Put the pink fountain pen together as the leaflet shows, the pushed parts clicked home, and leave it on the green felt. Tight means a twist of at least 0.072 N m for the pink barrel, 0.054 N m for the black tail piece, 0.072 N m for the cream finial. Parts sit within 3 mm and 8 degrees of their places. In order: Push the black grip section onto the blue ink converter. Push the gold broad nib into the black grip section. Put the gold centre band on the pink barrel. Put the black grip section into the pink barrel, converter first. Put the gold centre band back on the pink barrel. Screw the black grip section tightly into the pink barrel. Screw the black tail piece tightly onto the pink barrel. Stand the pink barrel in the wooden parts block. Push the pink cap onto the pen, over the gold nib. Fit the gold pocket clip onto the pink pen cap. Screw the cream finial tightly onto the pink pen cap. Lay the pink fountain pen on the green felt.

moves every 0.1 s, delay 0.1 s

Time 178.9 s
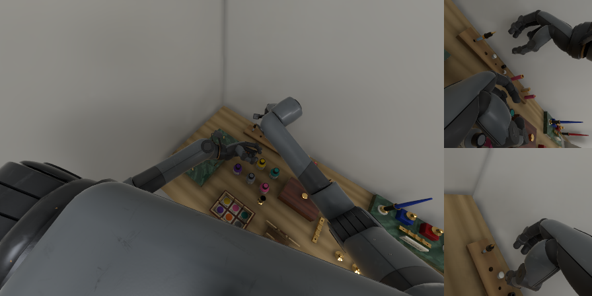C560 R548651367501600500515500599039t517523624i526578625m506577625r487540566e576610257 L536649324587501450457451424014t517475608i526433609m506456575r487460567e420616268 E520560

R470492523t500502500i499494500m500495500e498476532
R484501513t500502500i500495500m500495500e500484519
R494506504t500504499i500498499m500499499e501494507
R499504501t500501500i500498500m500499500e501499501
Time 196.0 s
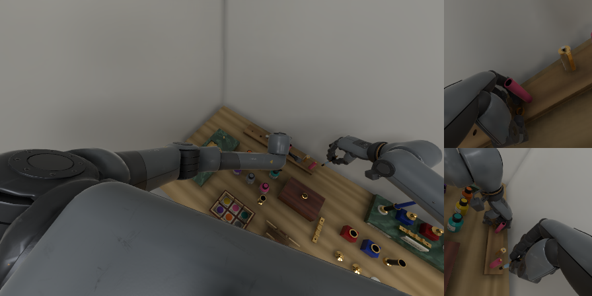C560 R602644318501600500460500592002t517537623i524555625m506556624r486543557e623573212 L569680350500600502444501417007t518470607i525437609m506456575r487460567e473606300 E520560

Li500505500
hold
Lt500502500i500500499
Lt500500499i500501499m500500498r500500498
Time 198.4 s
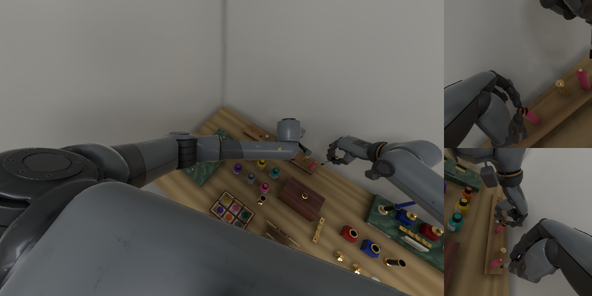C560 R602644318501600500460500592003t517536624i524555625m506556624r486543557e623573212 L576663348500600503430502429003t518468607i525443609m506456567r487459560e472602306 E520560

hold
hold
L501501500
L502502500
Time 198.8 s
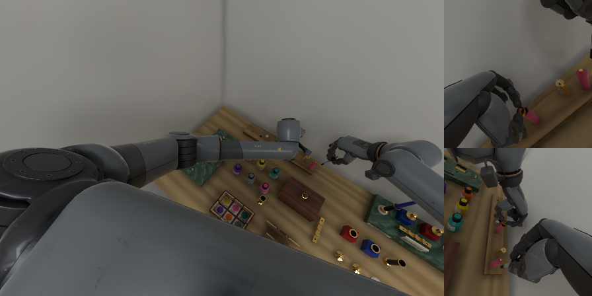C560 R602644318501600500460500592003t517536624i524555625m506556624r486543557e623573212 L576663349500600503430502429003t518468607i525443609m506456567r487459560e471602306 E520560

L503503499
L502503499
L501503500
hold
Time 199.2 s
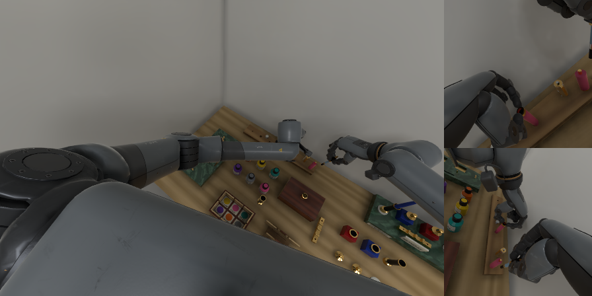C560 R602644318501600500460500592003t517536624i524555625m506556624r486543557e623573212 L577665348500600503430502429003t518468607i525443609m506456567r487459560e473602305 E520560

L500502500
L500500500
hold
hold
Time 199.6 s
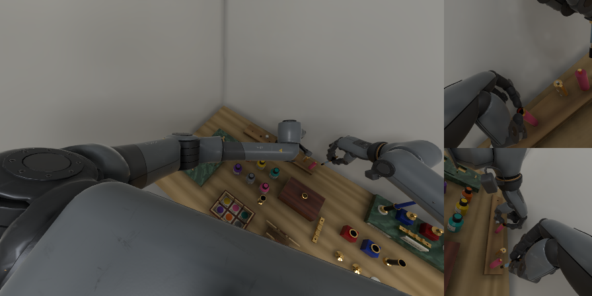C560 R602644318501600500460500592003t517536624i524555625m506556624r486543557e623573212 L577665348500600503430502429003t518468607i525443609m506456567r487459560e474602305 E520560

Lt500496499i500503499
hold
hold
hold
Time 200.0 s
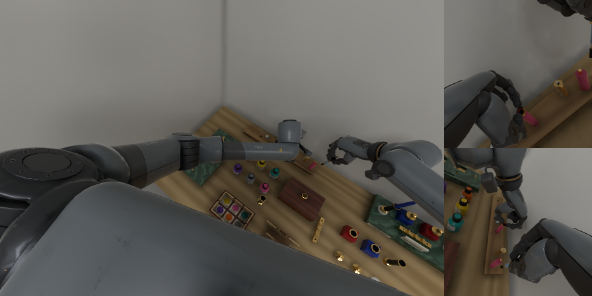C560 R602644318501600500460500592003t517536624i524555625m506556624r486543557e623573212 L577665348500600503430502429002t517468607i525443609m506456567r487459560e473602305 E520560

L499500501
hold
L498500501
L498500501
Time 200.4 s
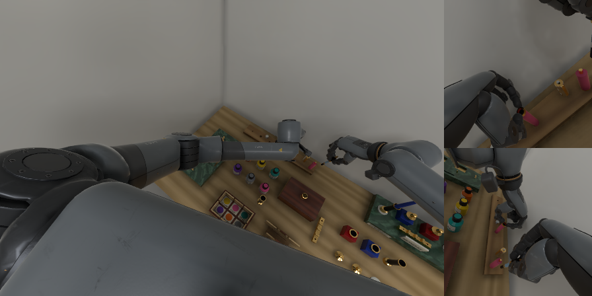C560 R602644318501600500460500592003t517536624i524555625m506556624r486543557e623573212 L577665349500600503430502429002t517468608i525443609m506456567r487459560e473602305 E520560

L498500502
Rt499507498r500499500 L498500502
hold
L499501501
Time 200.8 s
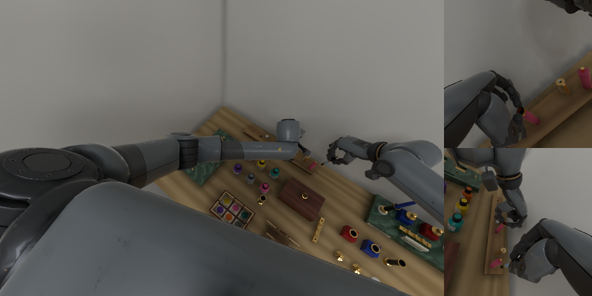C560 R602644318501600500460500592003t517536624i524555625m506556624r486543557e623573212 L576665349500600503430502429002t517468608i525443609m506456567r487459560e473602305 E520560

hold
hold
hold
Lt501498499i500502499
Lt500500501i500501500
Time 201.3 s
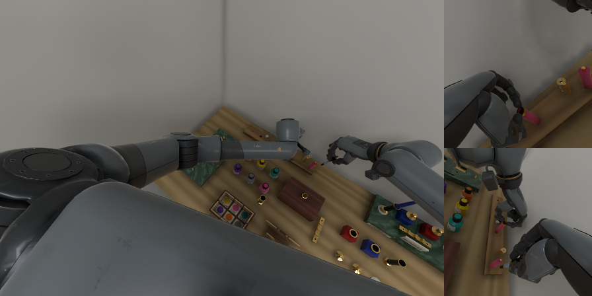C560 R602644318501600500460500592003t516536624i524555625m506556624r486542557e623573212 L576665350500600503430502429002t517468608i525443609m506456567r487459560e472602306 E520560

Lt500501500i500499500
Lt500502500i500498500
Lt500503500i500497500
L500500500t500504500i500496500
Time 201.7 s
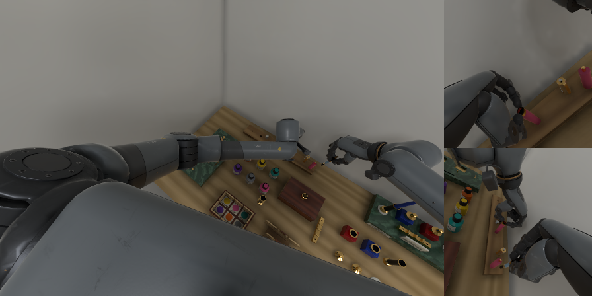C560 R602644318501600500460500592003t516536624i524555625m506556624r486542557e623573212 L576665350500600503430502428003t517469608i525442609m506456567r487459560e472602306 E520560

Lt500508501i501491500m500500503r500501503
Lt500505500m500500505r500501505
Lm500500506r500501505
Lm500500505r500500504
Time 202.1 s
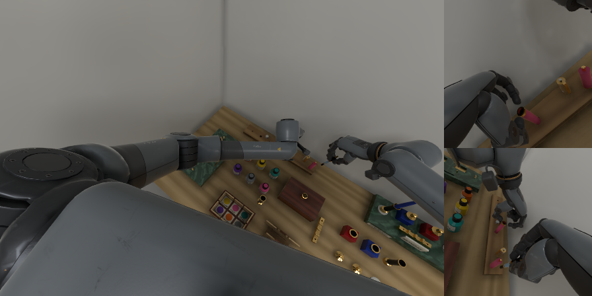C560 R602644318501600500460500592003t516536624i524555625m506556624r486542557e623573212 L576665350500600503430502429014t517475608i526434609m506456569r487460562e472602305 E520560

L500499500
L499493500499499499500m500500502r500500502
R499499500 L498488500497498498500
R496493503500501500500 L494485497492497494500
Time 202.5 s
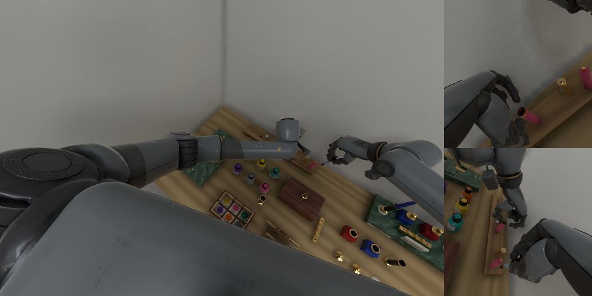C560 R602644318501600500460500592003t516536624i524555625m506556624r486542557e623573212 L575664350501600502431502428015t517476608i526432609m506456574r487460566e472602306 E520560

R491487509499501499500 L488484494488495491500
R480490519498502499500 L480488491483493487500
R469496529498504499500 L474492489479491483500
R465500534498504499500 L471494488477489482500
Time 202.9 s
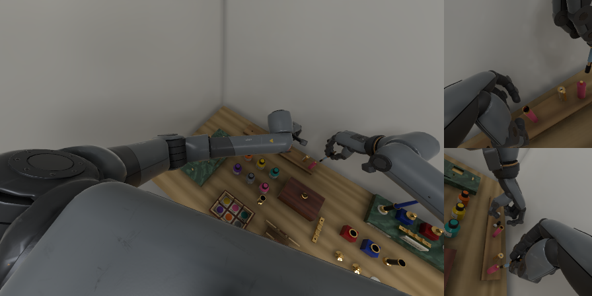C560 R598640323502600498462502593003t516536624i524555625m506556624r486542557e623576216 L571658347514598485436498423015t517476608i526432609m506456575r487460567e462605306 E520560

R465500535498504498500t501508498 L471495486477489482500
R466499533498504498500t502509497i500496498 L473495485477490482500e461511481
R467500531498504499500t502510497i500495498m500495498 L473495485477490482500
R475503524498503499500t501508497i500496498r500501500 L473496485477490482500
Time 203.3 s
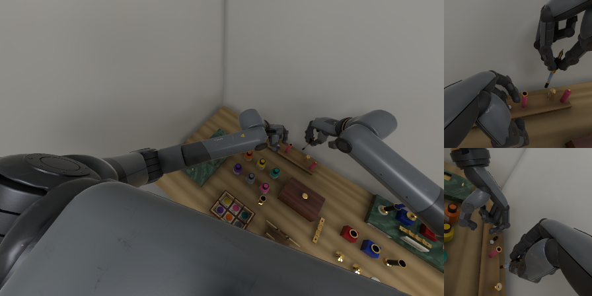C560 R583640337504600495468506595003t517536624i524555625m506556624r486542557e617586233 L560655339544580459447486416015t517476608i526432609m506456575r487460567e444612297 E520560

R484506515499502499500t501509497i500495498 L473497485477490482500
R492506507t500508498 L473496484477490482500
R498506501t500506498i500496499m500496498 L473496483477490482500
L474497483477490482500
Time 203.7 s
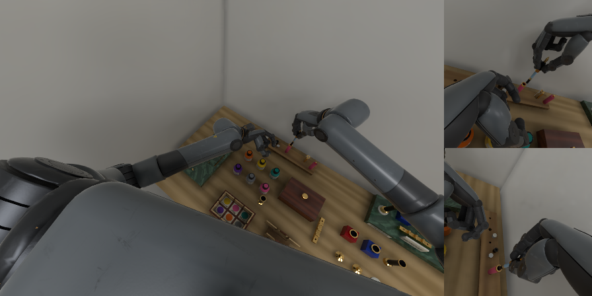C560 R575643345505600492472509596002t517537623i524555624m506556624r486543557e612590242 L549652332570546446454470416015t517476608i526432609m506456575r487460567e429615285 E520560

L475497483478491482500
L478498486481492485500
L484498489485494488500
L492499493492497494500
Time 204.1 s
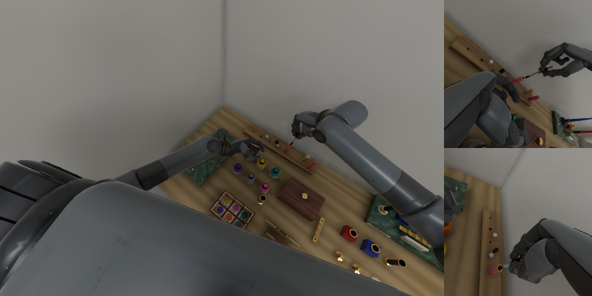C560 R575643345504600493472508596003t517536623i524555625m506556624r486543557e612591242 L538649326585509448457455422015t517476608i526432609m506456575r487460567e419615274 E520560

L498499498497499498500
L500500500
hold
hold
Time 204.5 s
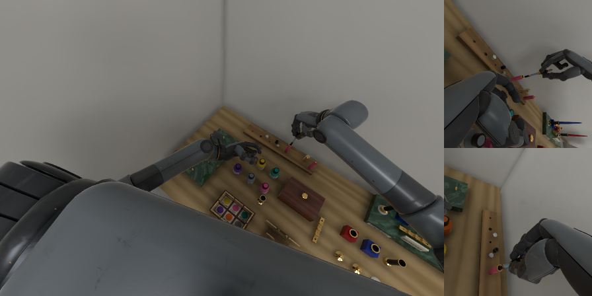C560 R575643345504600493472508596003t517536623i524555625m506556624r486543557e612591242 L536649324587500450456452424015t517476608i526432609m506456575r487460567e418615270 E520560

hold
R500501500
R500502501
R500503502
R500504502
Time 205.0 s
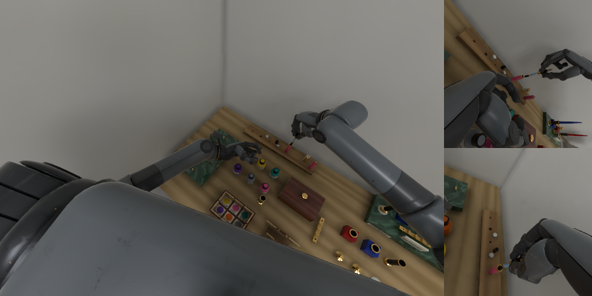C560 R575644345504600493472508596003t517536623i524555625m506556624r486543557e612591242 L536649324587500450456452424015t517476608i526432609m506456575r487460567e418615270 E520560

R500505501
R500506500
R500506499
R500505499
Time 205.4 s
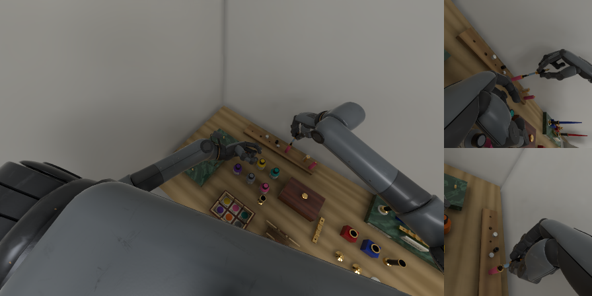C560 R575646346504600493472508596003t517536623i524555625m506556624r486543557e611592243 L536649324587500450456452424015t517476608i526432609m506456575r487460567e418615270 E520560

R500505500
R500506500
R500506500
R500505500
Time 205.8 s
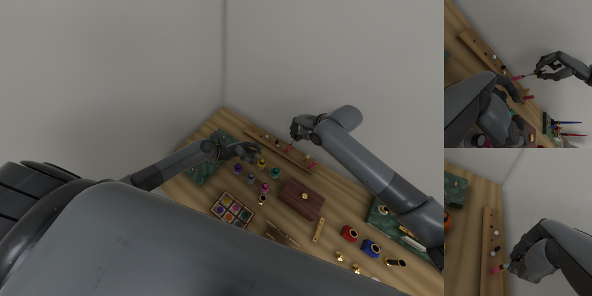C560 R575649346504600493472508596003t517536623i524555625m506556624r486543557e610592242 L536649324587500450456452424015t517476608i526432609m506456575r487460567e418615270 E520560

R500505500
R500505500
R500505500
R500505500
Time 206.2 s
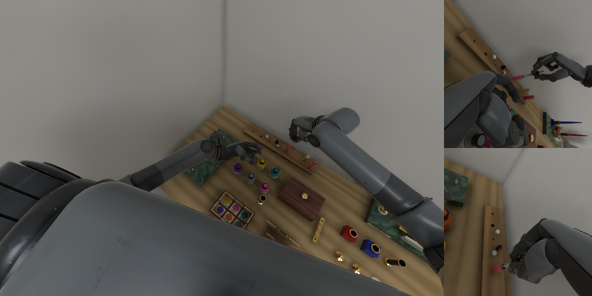C560 R575651346504600493472508596003t517536623i524555625m506556624r486543557e610593242 L536649324587500450456452424015t517476608i526432609m506456575r487460567e418615270 E520560

R500505500
R500506500
R500506500
R500505500
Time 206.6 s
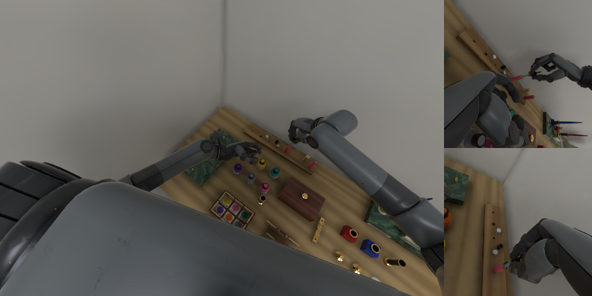C560 R575653346504600493472508596003t517536623i524555625m506556624r486543557e609594242 L536649324587500450456452424015t517476608i526432609m506456575r487460567e418615270 E520560

R500505500
R500506500
R500506499
R500505499
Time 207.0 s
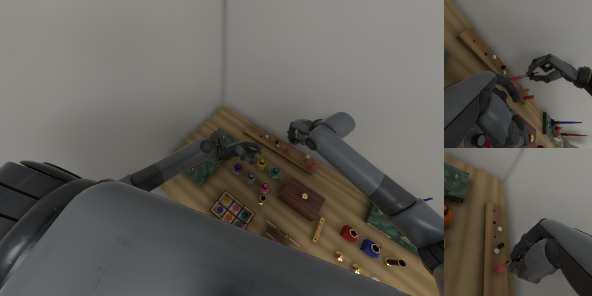C560 R575656346504600493472508596003t517536623i524555625m506556624r486543557e608595242 L536649324587500450456452424015t517476608i526432609m506456575r487460567e418615270 E520560

R500505500
R500505500
R500505500
R500504500
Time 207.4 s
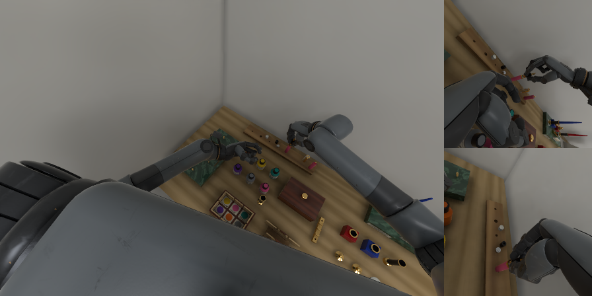C560 R575658346504600493472508595003t517536623i524555625m506556624r486543557e608596242 L536649324587500450456452424015t517476608i526432609m506456575r487460567e418615270 E520560

R500504500
R500500500t501508498
R500499499
hold
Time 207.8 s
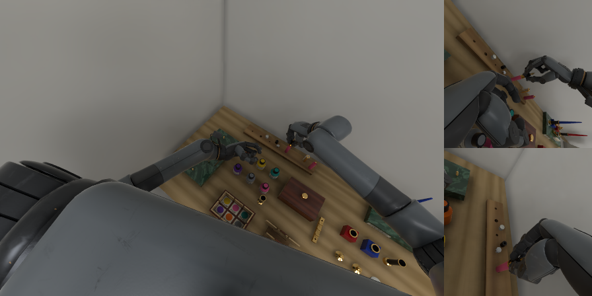C560 R575659346504600493471508595003t517536623i524554625m506556624r486543557e608596243 L536649324587500450456452424015t517476608i526432609m506456575r487460567e418615271 E520560

hold
hold
hold
Rt500507498i500497499
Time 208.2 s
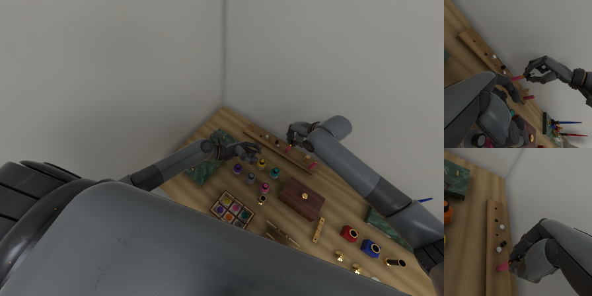C560 R575659346504600493472508596002t517536623i524555625m506556624r486543557e608596242 L536649324587500450456452424015t517476608i526432609m506456575r487460567e418615270 E520560

hold
hold
hold
hold
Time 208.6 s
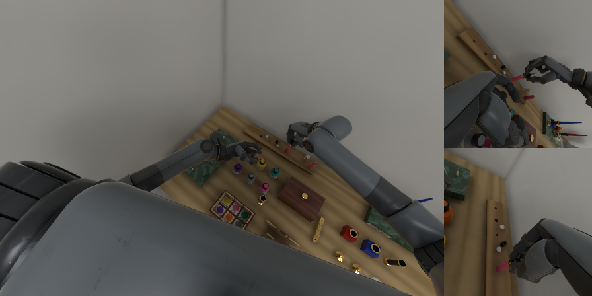C560 R575659346504600493472508596003t517536623i524555625m506556624r486543557e607596242 L536649324587500450456452424015t517476608i526432609m506456575r487460567e418615270 E520560

Li500499502m500500501
Lt500505507i500492509m500499510
Lt500517514i502478515m500487532
Lt500530514i502471513m500459546
Lt500532508i503471505m500445539
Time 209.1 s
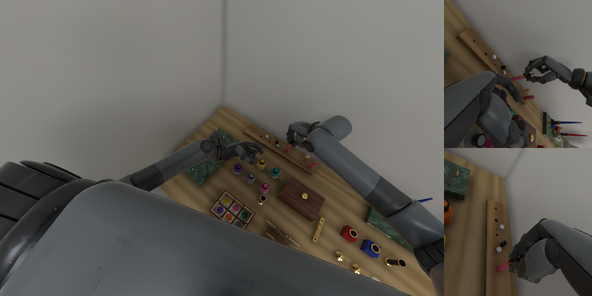C560 R575659346504600493472508596003t517536623i524555625m506556624r486543557e608596242 L536649324587500450456452424025t517481614i526423619m506456586r487460567e418615270 E520560

Lm500449519
Lm500470503
Lm500487499
hold
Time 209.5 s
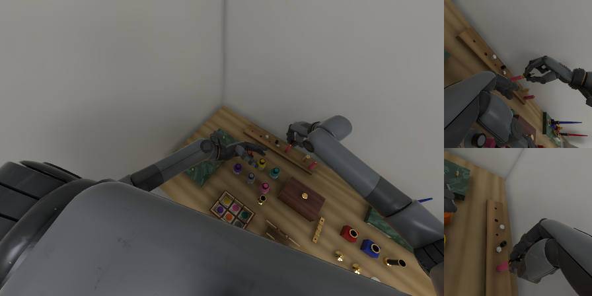C560 R575659346504600493472508596003t517536623i524555625m506556624r486543557e608596242 L536649324587500450456452424096t517512622i529394624m506398625r487460567e418615270 E520560

Lm500498500
Rt501506498 Lt500493501i500501500m500502500
Rt500502500i500499500m500499500 Lt500487501i499507501m500508500
Rt500499500i500501500m500501500 Lt500483501i499511501m500513500
Rt500499500i500501500 Lt500486501i499514501m500513501
